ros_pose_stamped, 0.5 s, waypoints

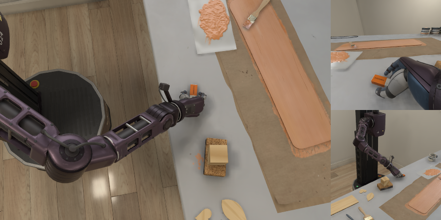R 620 -193 757, 18 65 -73, 96 -26 0, 24, tips 13 13 105, 13 63 105, 5 36 62, -8 34 56, -17 33 50. Camera 467 -515 1644, 6 30 -95, 98 -18 0
pose: {position: {x: 0.6201, y: -0.1934, z: 0.7572}, orientation: {x: -0.740, y: -0.565, z: -0.290, w: 0.220}}
gripper: {position: 0.0237}
thumb: {thumb_x: 0.0130, thumb_y: 0.0134, thumb_z: 0.1046}
index: {index_x: 0.0128, index_y: 0.0630, index_z: 0.1051}
middle: {middle_x: 0.0052, middle_y: 0.0364, middle_z: 0.0625}
ring: {ring_x: -0.0083, ring_y: 0.0340, ring_z: 0.0558}
little: {little_x: -0.0175, little_y: 0.0331, little_z: 0.0502}

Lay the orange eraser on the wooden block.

pose: {position: {x: 0.6201, y: -0.1933, z: 0.7532}, orientation: {x: -0.740, y: -0.567, z: -0.290, w: 0.217}}
gripper: {position: 0.0228}
thumb: {thumb_x: 0.0130, thumb_y: 0.0150, thumb_z: 0.1046}
index: {index_x: 0.0130, index_y: 0.0636, index_z: 0.1050}
middle: {middle_x: 0.0052, middle_y: 0.0364, middle_z: 0.0627}
ring: {ring_x: -0.0085, ring_y: 0.0336, ring_z: 0.0554}
little: {little_x: -0.0180, little_y: 0.0331, little_z: 0.0503}
